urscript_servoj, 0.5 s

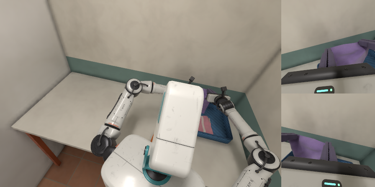R joints 103 21 -106 60 -102 20 30, 804 -57 236, 83 43 -36, 46 -89 0, 2. L joints 113 13 -114 75 -129 61 88, 752 97 237, 89 13 -44, 15 -99 0, 2. Torso joints 240. Base. Camera -123 -17 887, 63 36 -69, 55 -83 7
servoj([1.7960, 0.3639, -1.8570, 1.0545, -1.7808, 0.3451, 0.5307]) # right
rq_move(250) # right
servoj([1.9747, 0.2250, -1.9955, 1.3009, -2.2499, 1.0642, 1.5354]) # left
rq_move(250) # left
set_torso([0.240])
set_base([0.000, 0.000, 0.0000])

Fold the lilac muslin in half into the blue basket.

servoj([1.7731, 0.2933, -1.7798, 0.8872, -1.6077, 0.3471, 0.2946]) # right
rq_move(251) # right
servoj([1.9766, 0.1970, -1.9863, 1.1997, -2.2718, 1.0314, 1.4946]) # left
rq_move(255) # left
